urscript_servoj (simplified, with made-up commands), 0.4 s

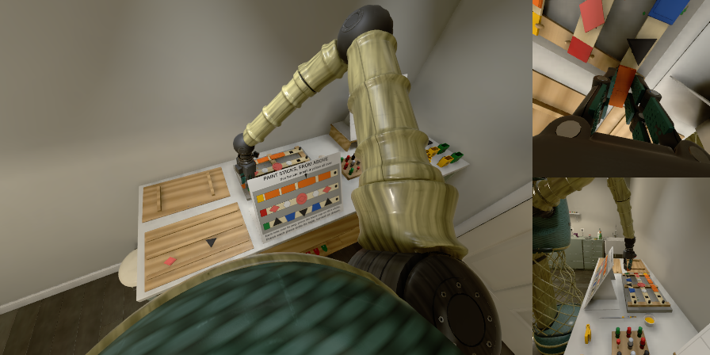R joints 116 31 29 109 -77 -40 -41, 681 -223 95, -1 1 -100, -99 -17 1, 24. Torso joints 825. Base. Head -27 50. Camera 119 -36 819, 58 -29 -76, -45 -89 0
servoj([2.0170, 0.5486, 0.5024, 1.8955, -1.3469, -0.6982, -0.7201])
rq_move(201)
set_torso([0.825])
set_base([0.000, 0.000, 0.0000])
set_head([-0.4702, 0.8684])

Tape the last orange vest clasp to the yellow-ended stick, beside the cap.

servoj([2.0097, 0.6852, 0.4813, 1.7557, -1.2697, -0.7589, -0.9051])
rq_move(204)
